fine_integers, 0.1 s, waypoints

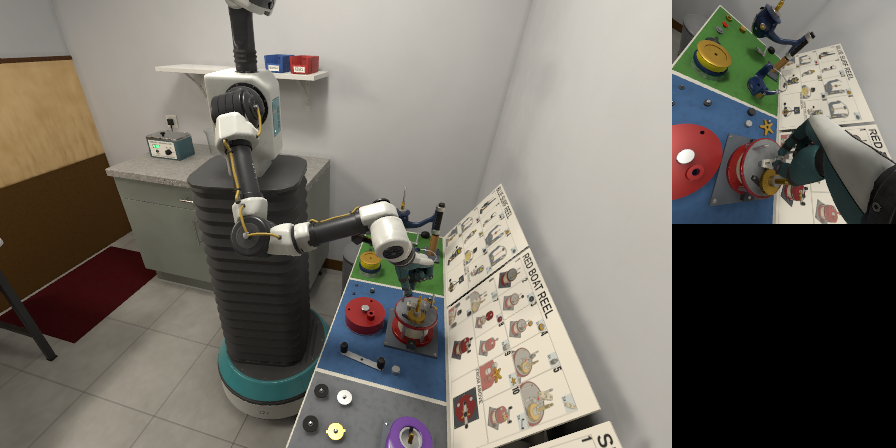R 490 -374 153, 16 -11 -98, 57 82 0, 0, tips 15 36 124, 16 58 125, 6 44 72, -10 41 64, -21 40 58. Base. Camera 334 -1015 712, -6 86 -51, 100 8 2
49001,-37430,15332,8756,28171,-879,0,1472,3621,12421,1585,5779,12524,646,4377,7210,-975,4084,6432,-2143,3977,5794,0,0,0

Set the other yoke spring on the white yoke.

49417,-37959,13414,9381,27921,-1090,9,1490,3801,12369,1597,5626,12475,641,4366,7186,-977,4087,6425,-2121,3986,5791,-1,-1,2
